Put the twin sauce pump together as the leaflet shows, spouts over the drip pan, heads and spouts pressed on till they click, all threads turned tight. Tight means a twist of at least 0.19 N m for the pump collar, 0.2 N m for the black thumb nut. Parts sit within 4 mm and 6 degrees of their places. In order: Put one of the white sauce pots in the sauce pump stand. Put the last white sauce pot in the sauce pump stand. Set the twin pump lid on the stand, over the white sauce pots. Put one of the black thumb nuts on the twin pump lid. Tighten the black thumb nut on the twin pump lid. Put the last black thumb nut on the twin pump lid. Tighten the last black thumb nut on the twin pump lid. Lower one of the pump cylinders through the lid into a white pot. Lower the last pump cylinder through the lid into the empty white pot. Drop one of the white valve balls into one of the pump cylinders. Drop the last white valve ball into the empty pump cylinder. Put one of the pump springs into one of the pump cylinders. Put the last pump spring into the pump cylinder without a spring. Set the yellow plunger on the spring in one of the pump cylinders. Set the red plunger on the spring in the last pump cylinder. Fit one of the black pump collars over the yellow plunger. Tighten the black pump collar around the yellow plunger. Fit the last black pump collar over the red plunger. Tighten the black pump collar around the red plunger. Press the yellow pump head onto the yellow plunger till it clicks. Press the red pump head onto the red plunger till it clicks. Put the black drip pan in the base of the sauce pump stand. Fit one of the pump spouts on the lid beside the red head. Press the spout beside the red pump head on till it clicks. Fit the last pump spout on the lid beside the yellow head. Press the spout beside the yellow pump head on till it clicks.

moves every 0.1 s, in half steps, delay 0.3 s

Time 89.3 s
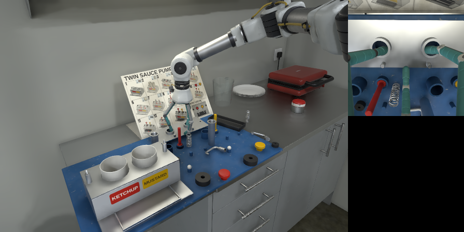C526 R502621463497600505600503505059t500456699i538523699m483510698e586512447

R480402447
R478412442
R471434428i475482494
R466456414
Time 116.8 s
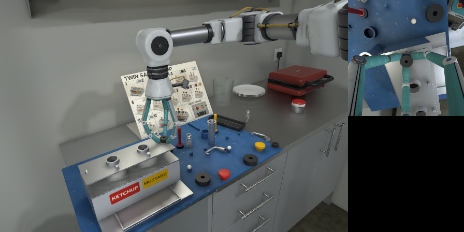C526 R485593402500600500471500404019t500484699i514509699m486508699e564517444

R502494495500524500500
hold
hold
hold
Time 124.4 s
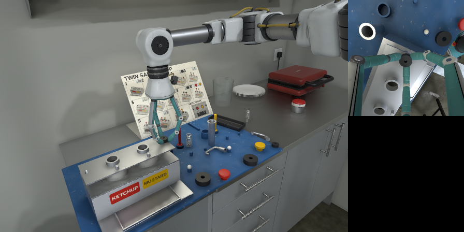C526 R486593402500600500538500408019t500483698i514508699m487509699e564517444

R501496497500622500500
R501496497502616499500
R504496498502580499500
R504496498500540500500
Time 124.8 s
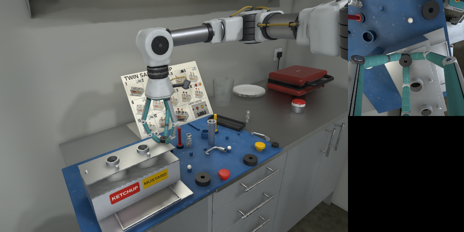C526 R485593402500600499462500407019t500483698i514508699m486508699e564516444

hold
Ri476486490
hold
hold
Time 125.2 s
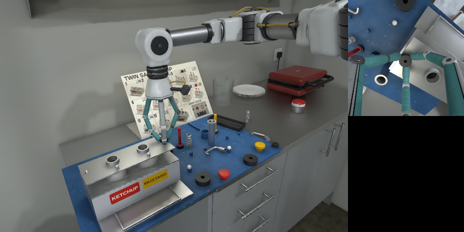C526 R485593402500600500420500440019t500483698i513508699m486508699e563517444

hold
hold
R504494498
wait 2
R504494498502492499500t500509498i488493496m511491496
R504494498503478501500t500499500i500500501m501500500
R504494498501442502500i501500500m499500500
R502496499500404500500t500498499i501500499m499501499
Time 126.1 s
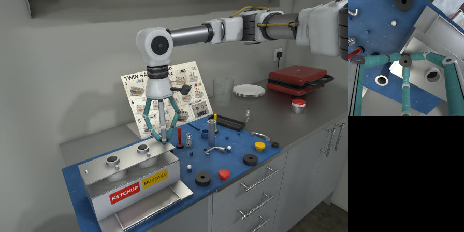C526 R485593402500600499419500441019t500483698i513508699m486508699e564517444

R502496499500380500500t500498500i501499499m499501499
R501498497500372500500t500497500i502500499m499502499
R503498496500370500500t500499500m499501500
R504498498500370500500t500501500
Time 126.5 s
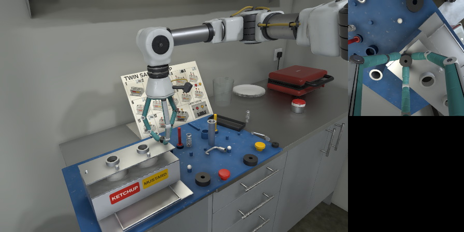C526 R486593402500600500442500418024t500481698i515510700m483509699e564517444

R503496496501370502500t500501500i501501500m498501500
R501496497501370502500t500499501i502501501e504492503
R503496496500370500500t500498501m498501501
R501496497500370500500t500498501i502500500
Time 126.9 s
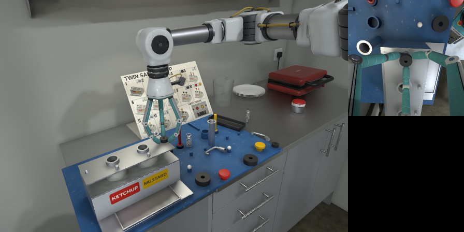C526 R486593402500600500520500402027t500480698i517510699m482510699e564517444

R504498498500370500500i501500500
R502498499501368502500t500499500
R504498498501368502500
R503498496500370500500
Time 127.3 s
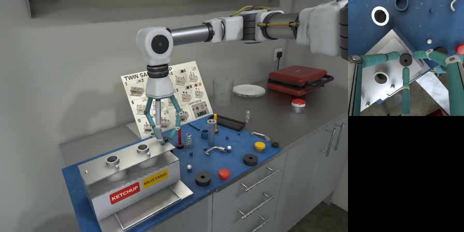C526 R486593402500600500586500448032t500478699i519511700m480512700e564516444

R503498496500370500500
R501496497500370500500
R501496497500370500500
R503496496500370500500
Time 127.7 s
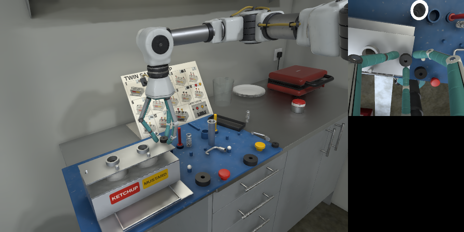C526 R486593402500600500596500528033t500477699i520511700m480512700e564517444

R503498496500370500500
R504498498500370500500e504492503
R504498498500370500500
R501496497500370500500
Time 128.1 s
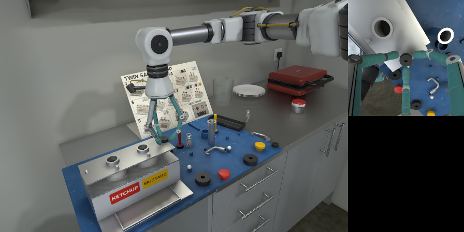C526 R486593402500600500544500590033t500477699i520511700m480512700e563517444

R503498496500370500500
R501498497500370500500
R504498498500370500500
R503496496500370500500
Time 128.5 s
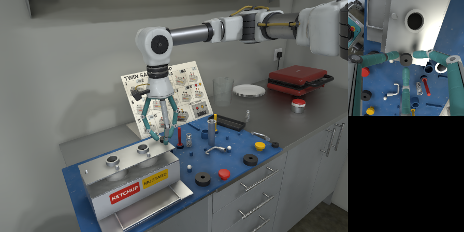C526 R486593402500600500464500593033t500477699i520511700m480512700e563516444

R503496496500370500500
R501498497500376500500
R502498499500416500500
R502496499500458500500
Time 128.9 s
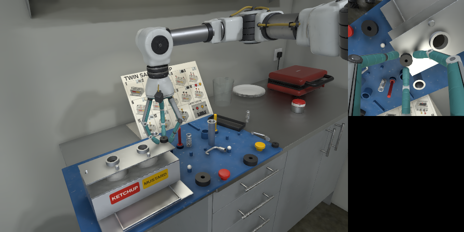C526 R486593402500600501407500537033t500477699i520511700m480512700e564517444

R503496496
R503496496500498500500
hold
hold
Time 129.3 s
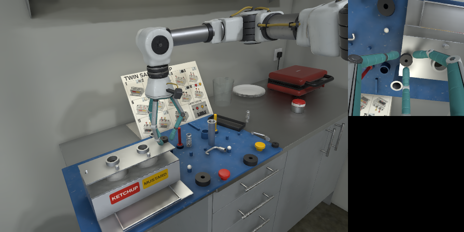C526 R486593402500600500402500480033t500477699i520511700m480512700e564517444

hold
R501498497
hold
hold
R503498496
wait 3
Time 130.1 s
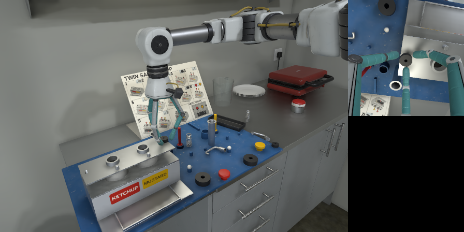C526 R485593402500600500402500479033t500477699i520511700m480512700e564517444

Rt500505500i495497500m505497500
hold
Rt500505500i495497500m505497500
Rt500499500i495497500m505497500
Rt500504499i495497498m506497498
Rt500512496i486492494m514492494
Rt500519494i478488490m522487490
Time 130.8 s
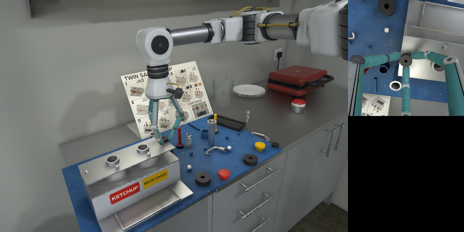C526 R486593402500600500402500479023t500481700i515509700m485509700e564517444

Rt500519493i476486489m524486489
R501496497500526500500
R501496497500570500500i476487490m524486489
R501496497500608500500
R503496496500626500500i474490490m522484490e504492503
R503496496500630500500
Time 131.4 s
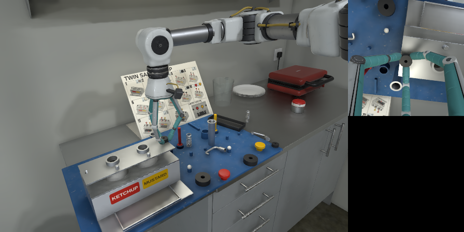C526 R486593402500600500401500483019t500483698i514507699m486509699e564517444

R501496497500632500500
R501496497500632500500
R503496496500632500500
R503496496500632500500
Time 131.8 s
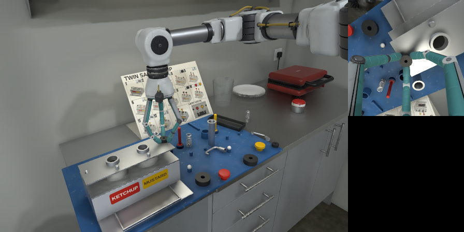C526 R485593402500600500415500553019t500484698i514507699m486509699e563516444

R503496496500632500500
R503496496500632500500
R503496496500632500500
R503496496502632499500i474490489m523483489
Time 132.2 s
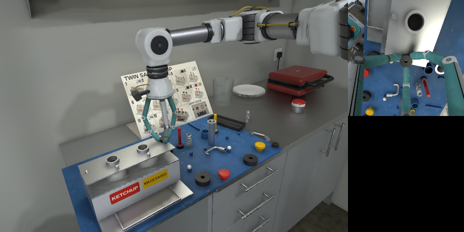C526 R485593402500600500483500599019t500484698i514507699m486509699e563516444

R503496496502632499500
R503496496500632500500
R503496496500632500500e506492504
R503496496500632500500
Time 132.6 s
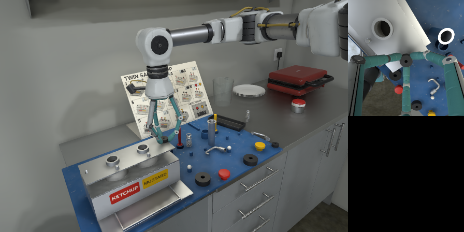C526 R485593402500600500562500579019t500484698i514507699m486509699e564517444

R503496496500632500500
R503496496500632500500
R503496496500632500500
R503496496502632499500
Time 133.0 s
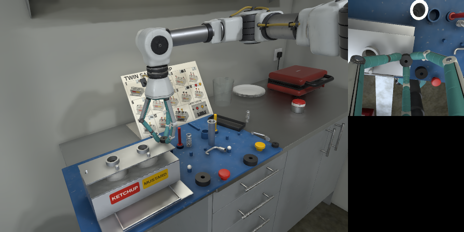C526 R485593402500600499600500507019t500484698i514507699m486509699e564516444

R502496495502632499500t500517495i473491490m523483489
R502496495500632500500
R502496495501632502500
R501496497500632500500
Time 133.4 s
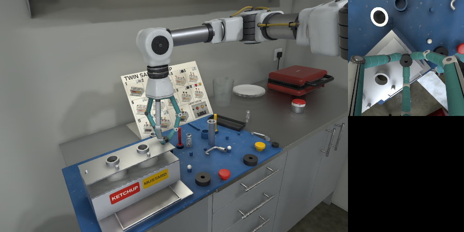C526 R486593402500600499572500430019t500484698i514507699m486509699e564517444

R500496496500632500500
R501496497500632500500
R501496497500632500500e504494503
R501496497500606500500
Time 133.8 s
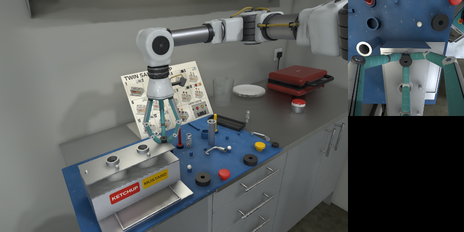C526 R486593402500600500496500400019t500483699i514508699m486508699e564517444

R501496497500562500500
hold
hold
hold
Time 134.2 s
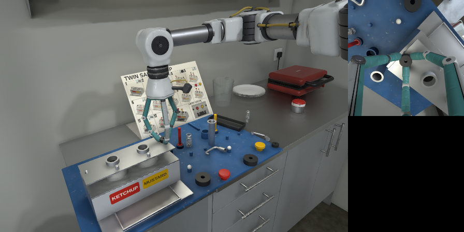C526 R486593402500600500426500433019t500483699i513508699m486508699e563517444

R501496497500492500500t500513496i481493493m518488493
R501496497500478500500t500504499i493498498m506496498
R501496497501442502500t500499500i501500500m500501500
R502498499501406502500t500499500i501500500m499501500
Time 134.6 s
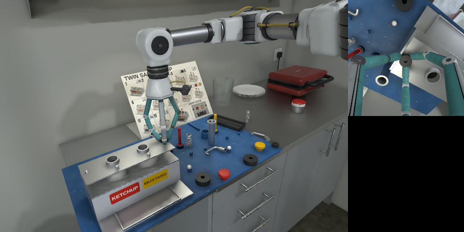C526 R486593402500600500419500441019t500483699i513508699m485508699e563517444

R502498499500382500500t500499500i502500500m499502500
R504498498500372500500t500499500i502500500m498502500
R503498496500370500500t500497500i503501500m497502500
R504498498500370500500
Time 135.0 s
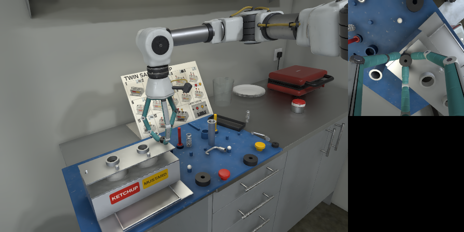C526 R485593402499600500442500419024t500481699i515509700m484508700e564517444

R503498496500370500500i502501500m498501500
R501498497500370500500
R501496497501372502500i501501500e504492503
R502496499501372502500
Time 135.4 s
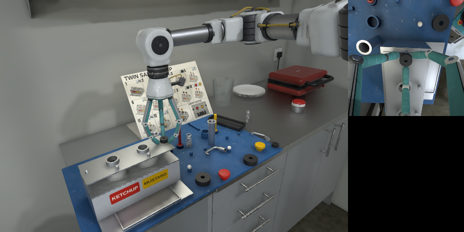C526 R485593402500600500519500402030t500478699i518510700m481510700e564517444

R504496498501372502500t500499500
R504498498500370500500
R503498496500370500500
R503498496500370500500
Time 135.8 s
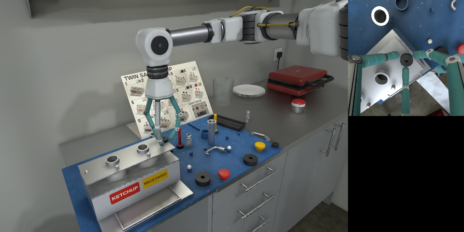C526 R485593402500600500585500447032t500478699i519511700m480511700e564516444

R503498496500370500500
R503496496500370500500
R501496497500372500500
R501496497500372500500
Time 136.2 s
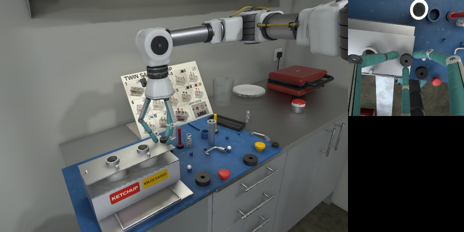C526 R485593402500600500596500526033t500477699i519512700m480511700e564517444

R502498499500372500500
R504498498500370500500
R504498498498370501500e506490504
R503498496498370501500
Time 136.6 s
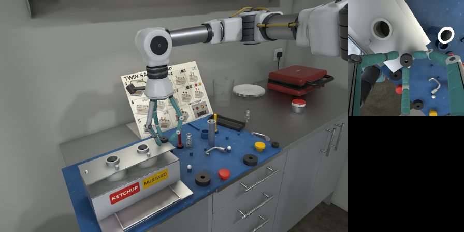C526 R485593402501600500546500589033t500477699i519512700m480511700e563517444

R501496497498372501500
R503498496500370500500
R504498498501370502500
R503496496501370502500
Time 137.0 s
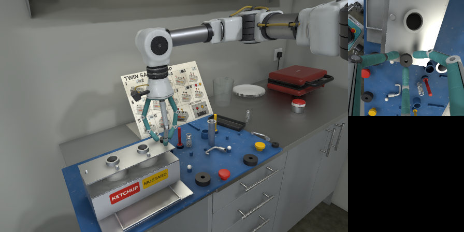C526 R485593402500600500467500594033t500477699i519512700m480511700e563516444

R504496498500372500500
R501496497500378500500
R501498497500416500500
hold
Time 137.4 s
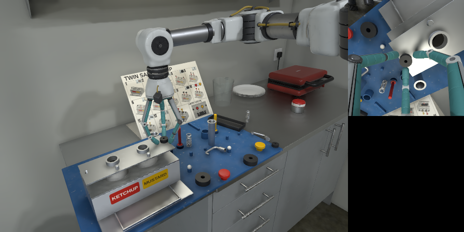C526 R485593402500600500408500540033t500477699i519512700m480511700e564516444

hold
hold
hold
Rt500505500i495497499m506498499
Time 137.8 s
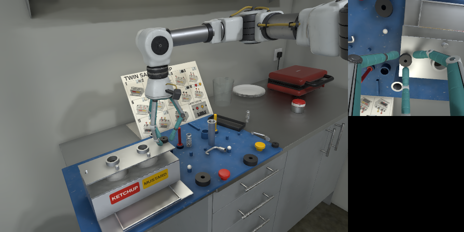C526 R485593402500600500401500484033t500477699i519512700m480511700e564516444

hold
Rt500504500i496497500m505498500
Rt500500501i497498500m499500500
Ri501500500m499500500
Rt500508498i492495497m509494497
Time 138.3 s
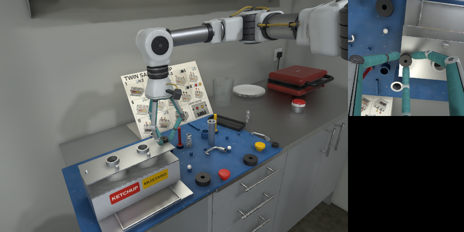C526 R485593402500600500401500484025t500481699i516509699m484510699e564517444

Rt500514495i485491494m517490494
Rt500512496i486492495
R503496496500524500500t500513496i484491494m517491494
R503496496500568500500t500512496
R501496497500604500500
R501496497500622500500
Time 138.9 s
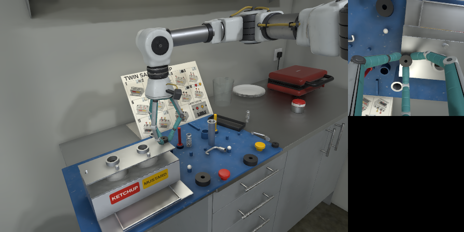C526 R485593402500600500401500485020t500483699i514508699m485508699e564517444

R501496497500628500500
R503496496500630500500
R503496496500630500500e504492503
R501496497500630500500t500514495i481489492m518489492
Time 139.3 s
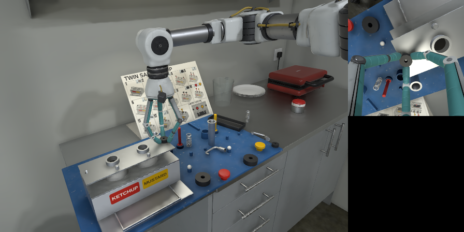C526 R485593402500600500411500546020t500483699i514508699m486509699e564517444

R501496497500630500500t500513496i481490493m517489493
R501496497500630500500t500512496i483491493m516490493
R501496497500630500500t500513495i481489492m519489492
R501496497500630500500t500511496i483491493m516491493
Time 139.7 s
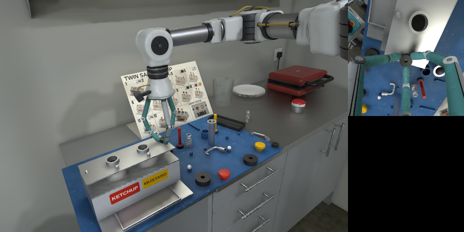C526 R486593402500600500474500597020t500483699i514508699m486509699e563516444

R501496497502630499500t500512496i482490493m518490493
R501496497502630499500t500514496i480488492m520488492
R501496497500630500500t500516494i477487490m523487490
R503496496501630502500t500517494i476486490m524486490
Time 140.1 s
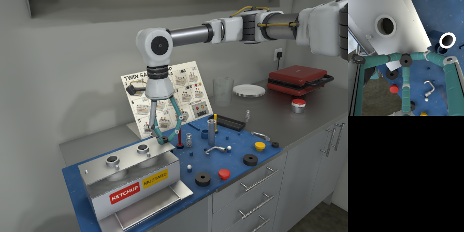C526 R486593402500600499553500585020t500483699i514508699m485509699e564516444

R503496496501612502500
R503496496500584500500t500513496i479488492m520488492
R502496499500560500500t500510497i483491494m516491494
R502496499500548500500i482491493
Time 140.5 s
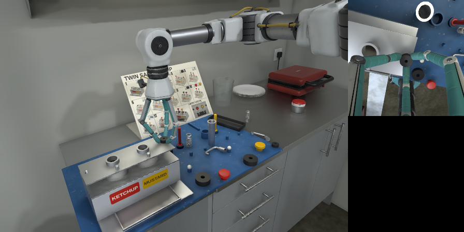C526 R485593402500600500598500519020t500484699i514508699m486509699e564517444

R502496499500544500500
R501496497500544500500m516490494
R501496497500544500500
R503496496500544500500
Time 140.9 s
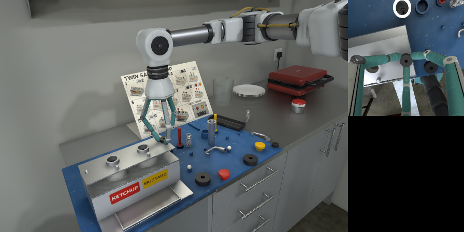C526 R485593402500600500598500480020t500483699i515508699m486509699e564517444

R504496498500542500500
R504496498500542500500e504490503
R504496498500544500500t501513496i478491491m517488492
R502496499501544502500t501515495i476490490m519486491
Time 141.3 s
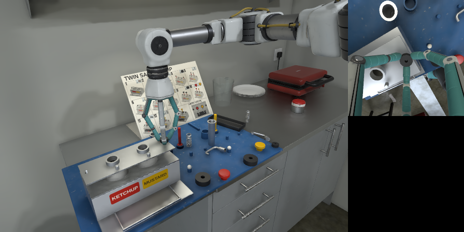C526 R485593402500600499588500453020t500483699i515508699m487509699e564517444

R504496498501544502500t501517495i473489489m521485490
R504496498500544500500
R504496498500544500500m521484490
R503496496500544500500
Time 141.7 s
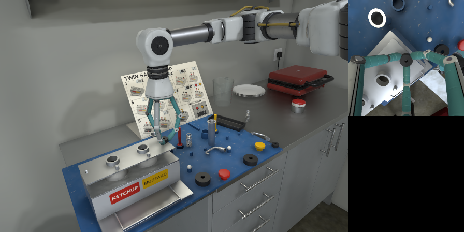C526 R485593402500600499572500431020t500483699i515507699m487509699e564516444

R503496496500544500500
R503496496500544500500t501516494i472492489m520481490
R501496497500544500500t501516494i471494489m518480490
R501496497500544500500t501516495i471496489m517479490
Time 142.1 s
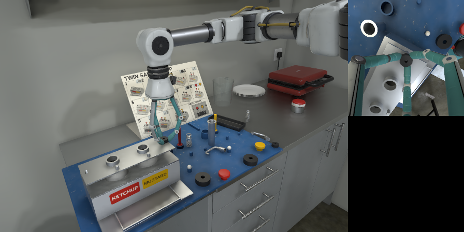C526 R485593402500600500550500414020t500484699i515505699m488511699e564516444

R503496496500544500500
R503496496500544500500t501515495i470497489m517477490
R501496497500538500500
R501496497500528500500t501516495i470499489m516476490
